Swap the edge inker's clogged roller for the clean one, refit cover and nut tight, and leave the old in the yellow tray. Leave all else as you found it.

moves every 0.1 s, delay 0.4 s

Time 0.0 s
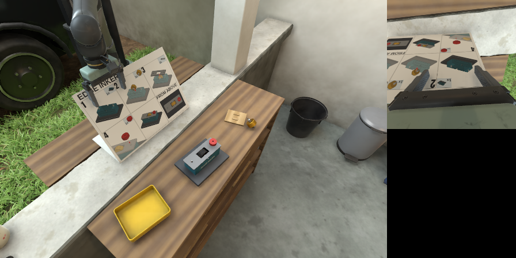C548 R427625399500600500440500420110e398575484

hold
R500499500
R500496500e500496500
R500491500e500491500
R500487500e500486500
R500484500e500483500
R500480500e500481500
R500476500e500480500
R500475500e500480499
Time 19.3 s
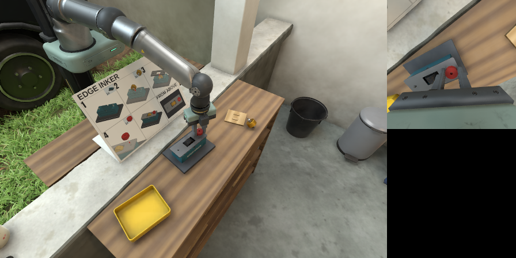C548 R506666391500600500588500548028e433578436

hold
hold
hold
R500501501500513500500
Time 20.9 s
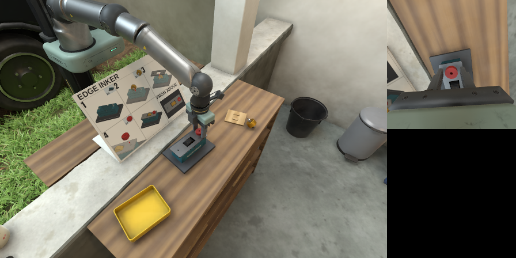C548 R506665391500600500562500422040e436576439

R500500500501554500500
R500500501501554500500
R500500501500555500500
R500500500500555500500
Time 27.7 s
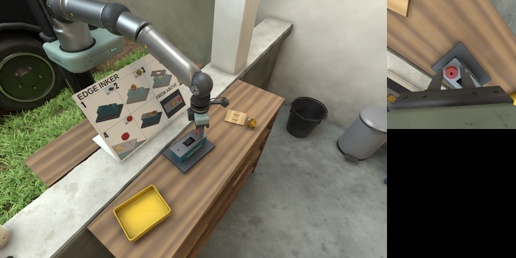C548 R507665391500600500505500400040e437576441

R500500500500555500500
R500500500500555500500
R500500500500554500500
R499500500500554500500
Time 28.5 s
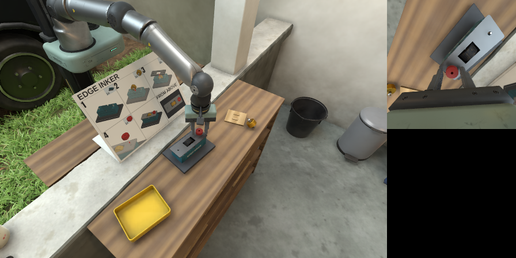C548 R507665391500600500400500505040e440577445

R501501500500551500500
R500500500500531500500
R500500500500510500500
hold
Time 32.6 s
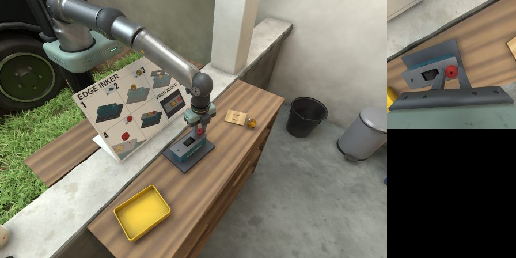C548 R506665391500600500583500555029e433578436

R500498502501501500511
hold
hold
hold
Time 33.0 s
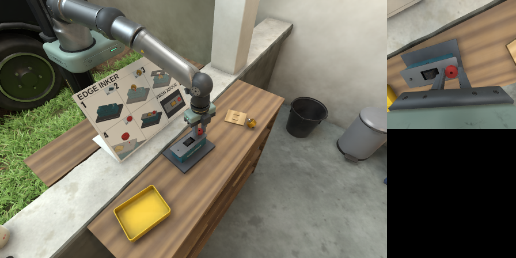C548 R506665391500600500582500557029e433578436

R500500500500504500500
R500500500500523500500
R500500500500544500500
R500500501500553500500
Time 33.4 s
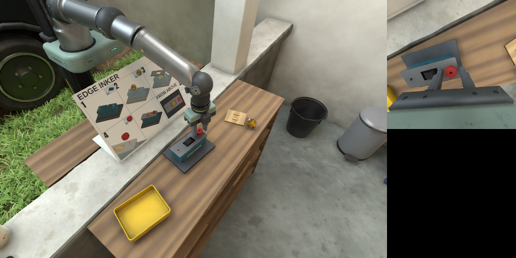C548 R507665391500600500583500556040e433578436

R500500500500554500500
R500500500500554500500
R500500500500554500500
R500500500500555500500
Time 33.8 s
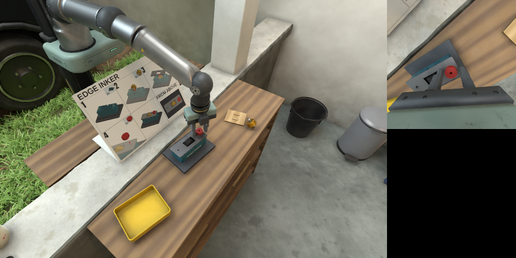C548 R506665391500600500597500525040e433577436

R500500500500555500500
R500500500500555500500
R500500500500554500500
R501500500500554500500
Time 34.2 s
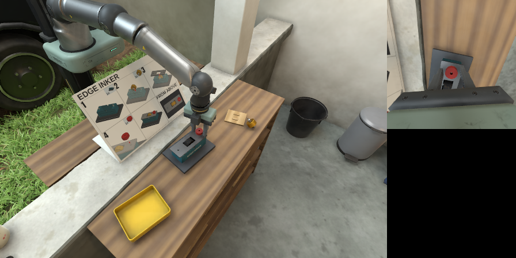C548 R506665391500600500584500445040e435576438

R500500500501554500500
R499501500501555500500
R500500500500555500500
R500500501500554500500
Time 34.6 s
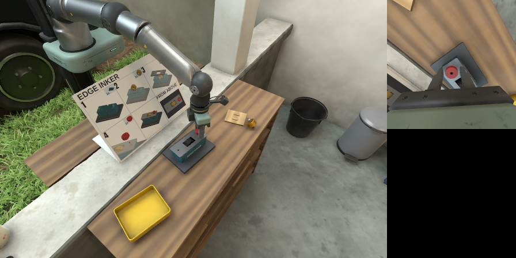C548 R506665391500600500515500401040e437576441

R500500500500554500500
R500500500500555500500
R500501501500555500500
R500500500500554500500
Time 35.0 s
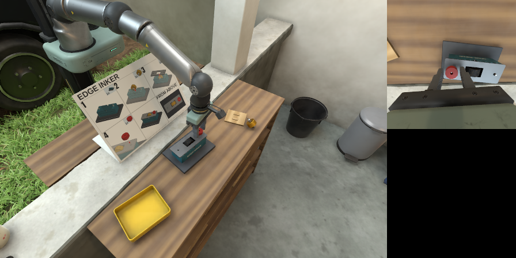C548 R506665391500600500437500422040e438576443

R500500500500554500500
R500500500500554500500
R500500500500555500500
R500500500500555500500
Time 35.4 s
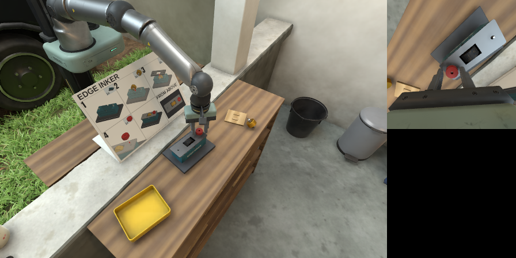C548 R506665391500600500400500495040e440576445

R500501500500550500500
R500501500500531500500
R500500500500511500500
R500500500
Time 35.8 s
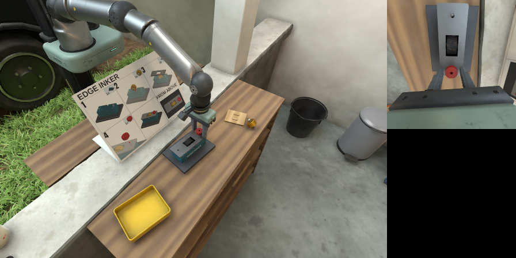C548 R506665391500600500429500571040e441577447

hold
R500500500500500500460
R500500500
hold
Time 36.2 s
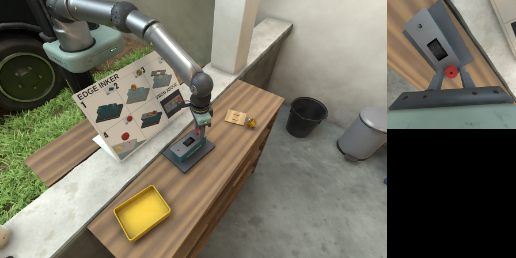C548 R506665391500600500471500596040e442578448

hold
R500500500500496500500
R500500500500476500500
R500500500500456500500
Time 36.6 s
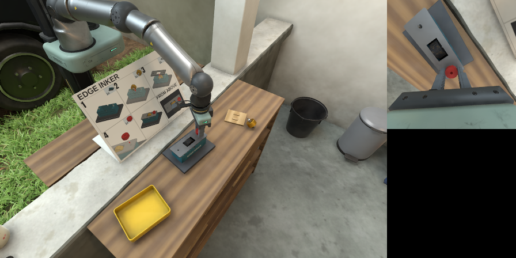C548 R506665391500600500471500596028e442578448

R500499500500448500500
R500499500500446500500
R500499500500445500500
R500499500500445500500
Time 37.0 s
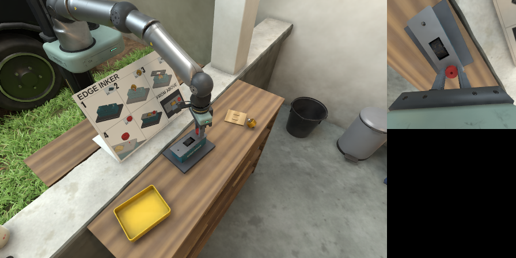C548 R506665391500600500456500590028e442578448

R500498500500446500500
R501498500500446500500
R501498500500445500500
R501498500500445500500
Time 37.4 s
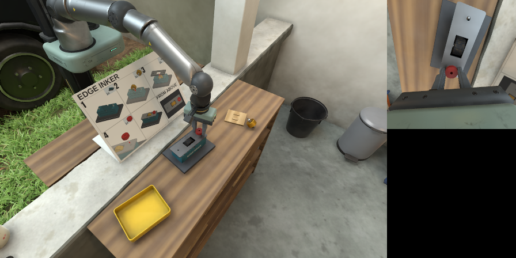C548 R506665391500600500404500529028e441576446

R501498500500446500500
R501498500500446500500
R501498500500445500500
R501498500500445500500
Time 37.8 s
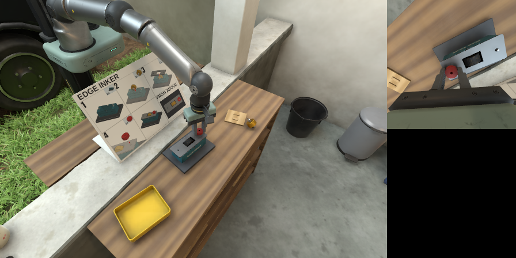C548 R506665391500600500414500449028e439576444

R502498500500446500500
R502498501500446500500
R502498501500445500500
R501498501501445500500
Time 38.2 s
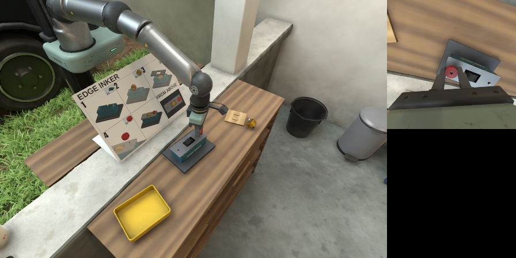C548 R506665391500600500480500402028e437575441

R501498501501445500500
R501498501500446500500
R501498501500446500500
R501498501500445500500
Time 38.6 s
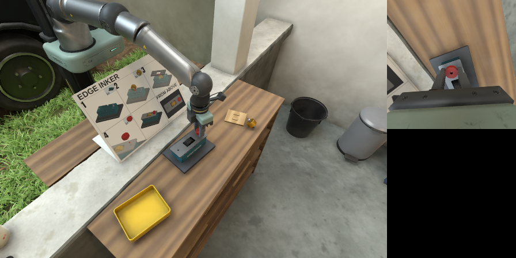C548 R506665391500600500559500419028e436576439

R501498502500445500500
R501498502500449500500
R500498501500469500500
R500498501501489500500
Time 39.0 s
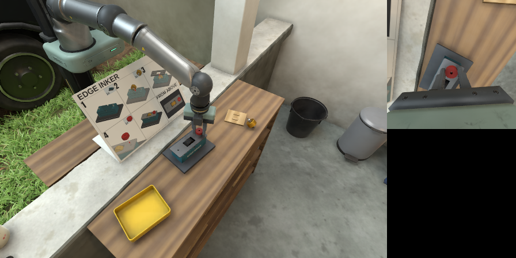C548 R506665391500600500599500489028e434577437

hold
hold
R500498501500500500512
hold
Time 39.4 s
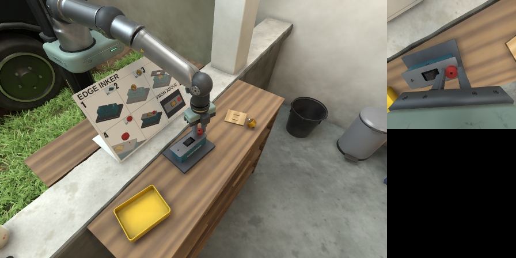C548 R506665391500600500584500555028e433577436

hold
hold
R500501500501504500500
R500501501500524500500
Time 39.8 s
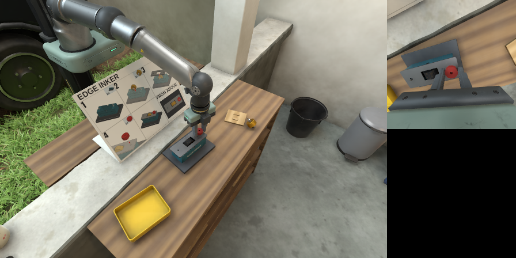C548 R507664391500600500582500557040e433577436

R500501500500544501500
R500500500500553500500
R500500500500554500500
R500499500500554500500
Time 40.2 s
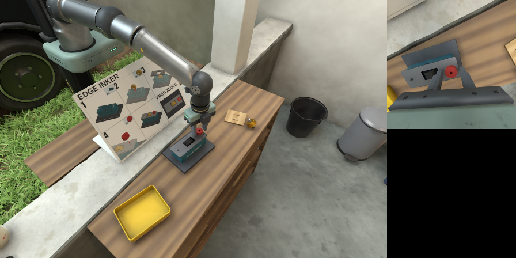C548 R506664391500600500583500556040e433577436

R500500500500555500500
R499501500500555500500
R500500500500554500500
R500500500500554500500
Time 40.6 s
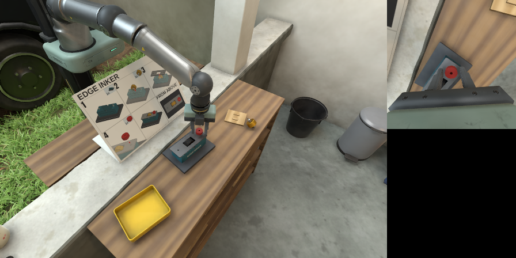C548 R506665391500600500599500484040e434577437

R500500500500555500500
R500500500500555500500
R500500500500554500500
R500500500500554500500
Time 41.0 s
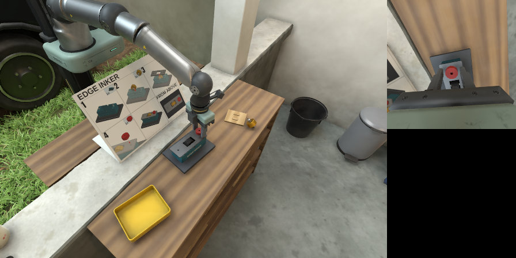C548 R506665391500600500554500416040e436576439

R500500500500555500500
R500500500500554500500
R500500500500554500500
R500501500500555500500
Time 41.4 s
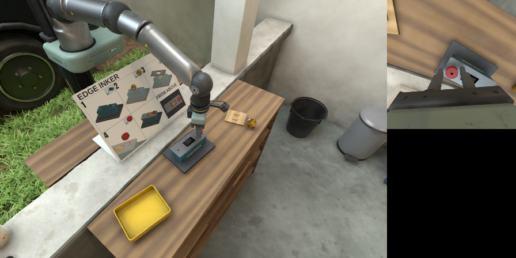C548 R506665391500600500474500403040e437576442

R500501500500555500500
R499500500500555500500
R500500500500554500500
R500500500500554499500
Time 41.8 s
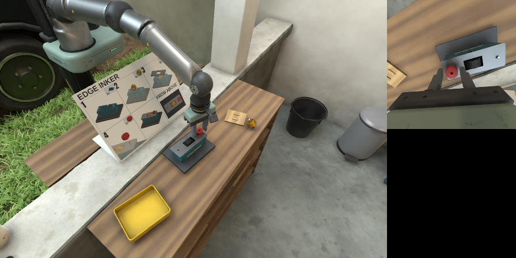C548 R506665391500600500416500445040e439576444

R500500500500554499500
R500500500500554500500
R501501500500551500500
R500500500500532500500
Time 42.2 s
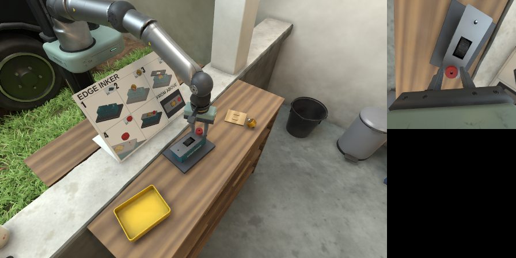C548 R506665391499600500407500536040e441577446

R499500500500511500500
hold
hold
R500500500500499500460
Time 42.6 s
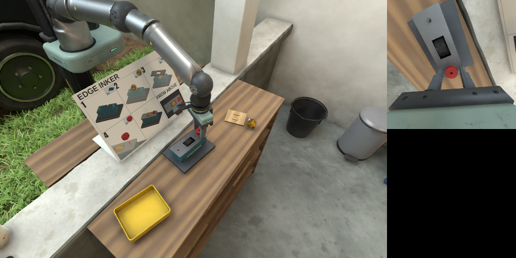C548 R507665391500600500461500592040e442577448

hold
hold
hold
R500500500500496500500
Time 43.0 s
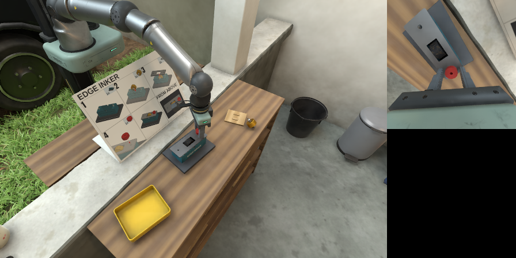C548 R506665391500600500471500596040e442577448

R500500500500477500500
R500499500500457500500
R500499500500447500500
R500499500500446500500
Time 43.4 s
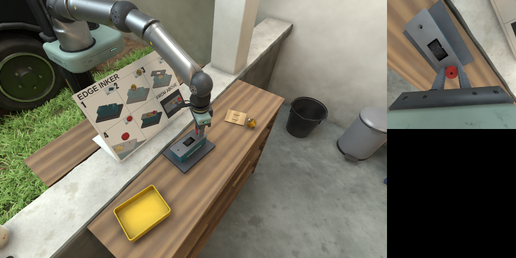C548 R506665391500600500470500595029e442577448

R500499500500446500500
R500498500500445500500
R500498500500445500500
R501498500500445500500
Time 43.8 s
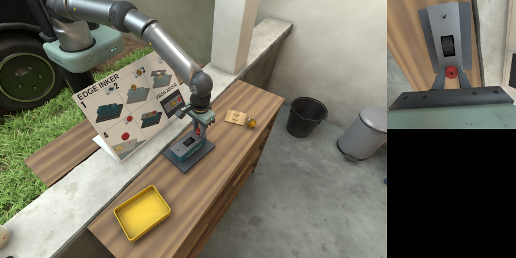C548 R506665391500600500424500565029e441577447

R501498500500446500500
R501498500500446500500
R501498500500445500500
R501498500500445500500
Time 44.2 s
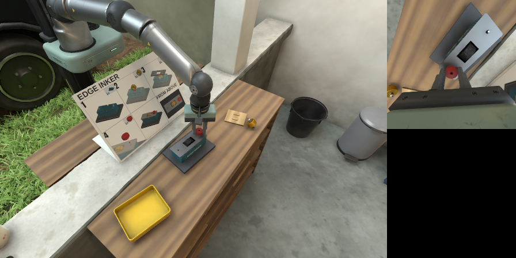C548 R506665391500600500401500488029e440576445

R501498500500445500500
R501498500500446500500
R501498500500446500500
R501498500500445500500
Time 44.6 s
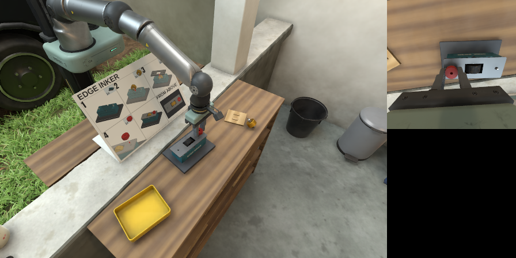C548 R506665391500600500442500418029e438576442

R501498501500445500500
R501498501500445500500
R501498501500446500500
R501498501500446500500
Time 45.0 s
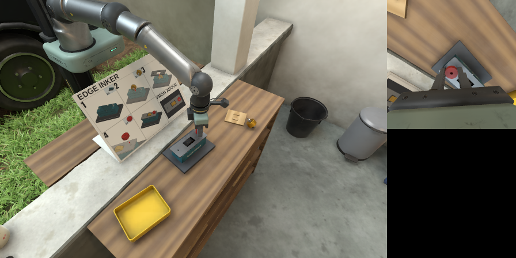C548 R506665391500600500521500402029e436576440

R501498501500445500500
R501498501501445500500
R501498501501445500500
R500498501500449500500
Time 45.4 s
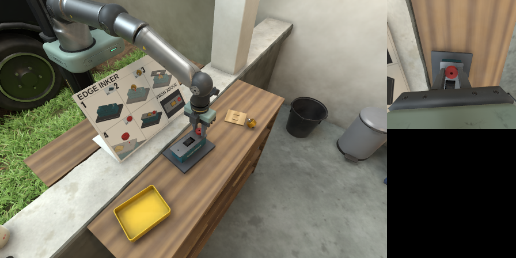C548 R506665391500600500587500450029e435576438

R500498501500469500500
hold
hold
R500501500500500500500
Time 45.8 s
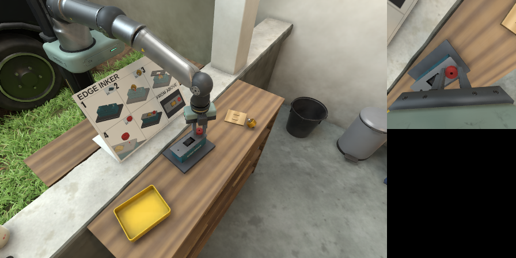C548 R506665391500600500595500531029e433577436

hold
R500500500
R500498500
R500495500
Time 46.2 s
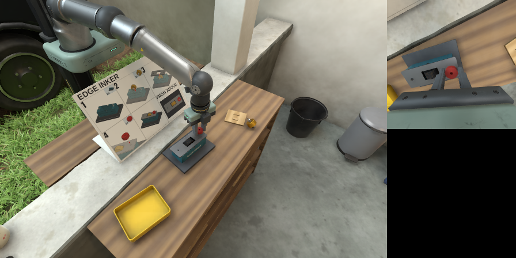C548 R506664391500600500583500556029e433577436

R500491500
R499489500
R494487496500502500500
R488487489500506500500
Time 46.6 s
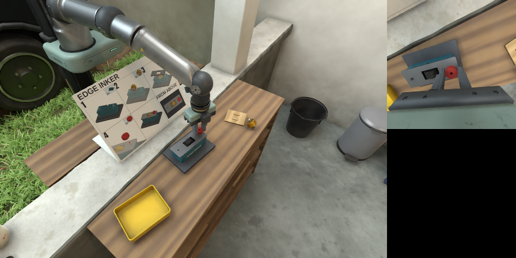C548 R506664391500600500583500556029e433577436

R476493479501511500500
R465500470501516500500
R459502465500519500500
R459502465500519500500
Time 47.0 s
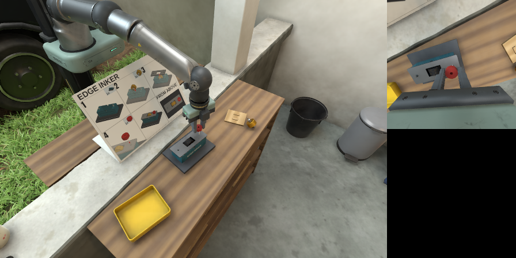C548 R505659390500600500584500554029e432573435

R458503464500519500500
R458504464500519500500
R458504465500519500500
R460508466500518501500
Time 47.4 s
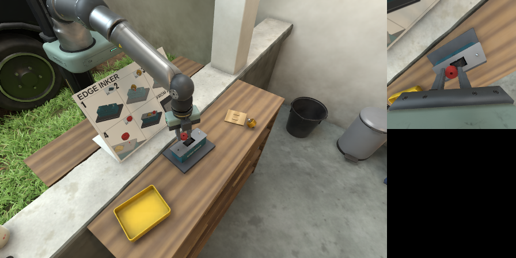C548 R489658377500600500595500531029e423567429

R470523474500514501500
R481538484500509500500
R491541492499504500500
R497535497499501500500
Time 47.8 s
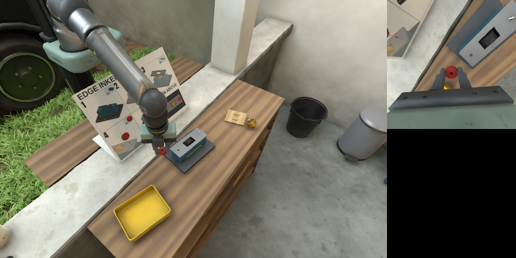C548 R470660361500600500600500503029e413565421

R501525500
R501516500
R500507500
hold
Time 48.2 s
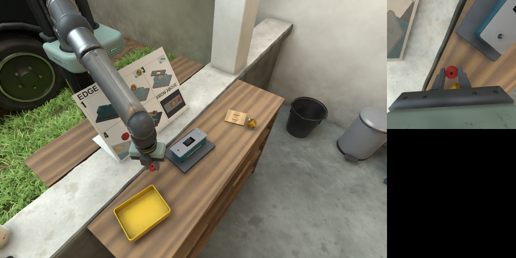C548 R463675355500600500600500491029e410576417

R500500500
hold
R500500500500500500540
R500500500500500500540
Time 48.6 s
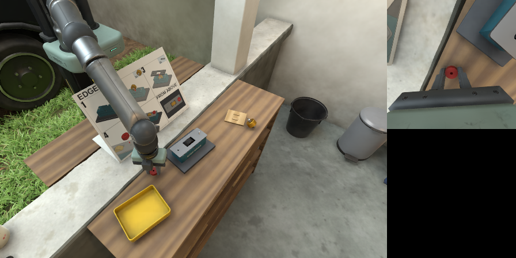C548 R463681355500600500600500491029e411582417

R500500500500500500539
hold
R500498500
R500490500
R500479500
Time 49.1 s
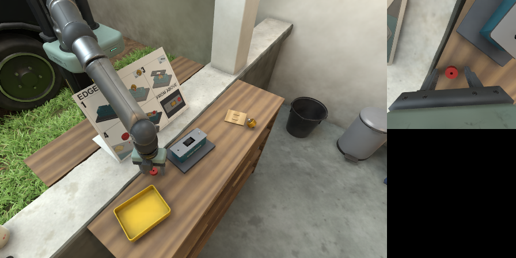C548 R463681355500600500600500491070e411582417

R500467500
R502459502500502500500
R511461509500507500500
R522469517501513500500
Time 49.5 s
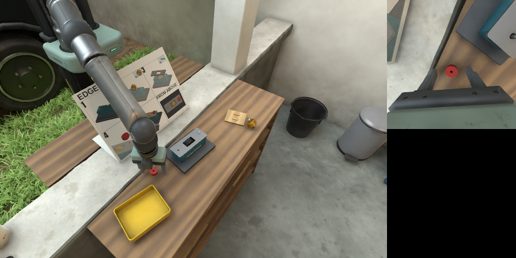C548 R463678355500600500600500491070e411580417

R531484525501518500500
R536496529500522500500
R539502532500523500500
R539502531500523500500
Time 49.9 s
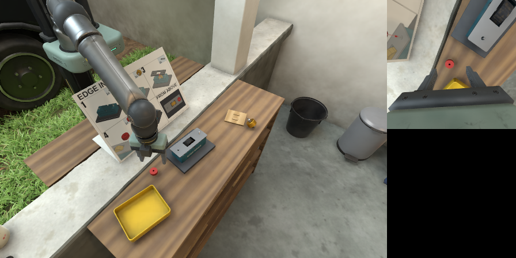C548 R466662358500600500599500484070e410568419

R536502529500522500500
R532502525500519500500
R524501519500514500500
R515501512500509500500
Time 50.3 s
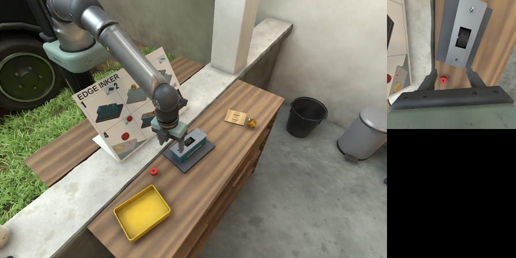C548 R483660370500600500588500452070e420566426

R507500506500505500500
R502500502
hold
hold
